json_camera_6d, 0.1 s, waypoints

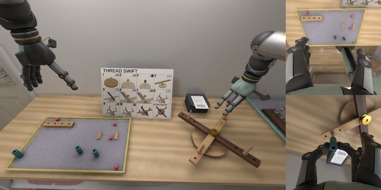R 440 51 622, -3 78 63, -92 23 -33, 15, tips 0 -18 144, 23 77 145, 0 16 146, -23 78 145. L -316 -37 448, 0 77 64, 99 7 -9, 126, tips 0 76 145, 23 -74 147, 0 -74 147, -23 -74 147. Base. Camera 612, 0 -77 -64
{"right": {"position": [0.440, 0.051, 0.622], "rotation": [0.398, 0.584, -0.708, -0.917, 0.228, -0.328], "gripper": 0.015, "thumb": [0.000, -0.018, 0.144], "index": [0.023, 0.077, 0.145], "middle": [0.000, 0.016, 0.146], "ring": [-0.023, 0.078, 0.145]}, "left": {"position": [-0.316, -0.037, 0.448], "rotation": [0.115, -0.631, 0.767, 0.993, 0.073, -0.089], "gripper": 0.126, "thumb": [0.000, 0.076, 0.145], "index": [0.023, -0.074, 0.147], "middle": [0.000, -0.074, 0.147], "ring": [-0.023, -0.074, 0.147]}, "base": [0.000, 0.000, 0.000]}

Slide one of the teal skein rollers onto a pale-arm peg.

{"right": {"position": [0.440, 0.055, 0.626], "rotation": [0.398, 0.583, -0.708, -0.917, 0.228, -0.328], "gripper": 0.002, "thumb": [0.000, -0.003, 0.139], "index": [0.023, 0.077, 0.145], "middle": [0.000, -0.005, 0.137], "ring": [-0.023, 0.078, 0.145]}, "left": {"position": [-0.315, -0.037, 0.448], "rotation": [0.115, -0.632, 0.767, 0.993, 0.073, -0.088], "gripper": 0.126, "thumb": [0.000, 0.076, 0.145], "index": [0.023, -0.074, 0.147], "middle": [0.000, -0.074, 0.147], "ring": [-0.023, -0.074, 0.147]}, "base": [0.000, 0.001, 0.000]}
